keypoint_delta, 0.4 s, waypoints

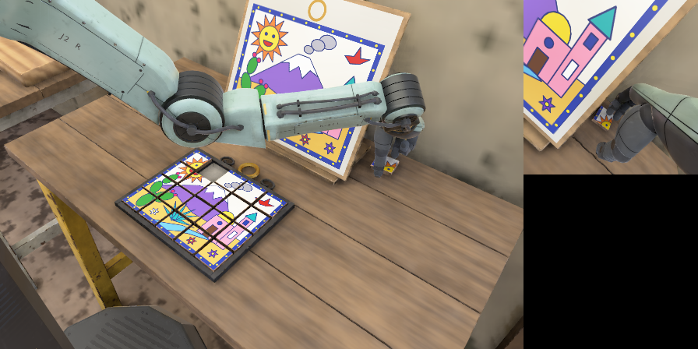R 275 615 714, 0 100 -1, 51 1 86, 60, tips 20 17 149, 31 96 150, 8 95 150, -14 48 79. Base. Camera 674, 0 68 73, 100 0 0

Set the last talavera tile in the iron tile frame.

R517511523507501494493499511t500500500i500500500m500499500r500500500 B500500500
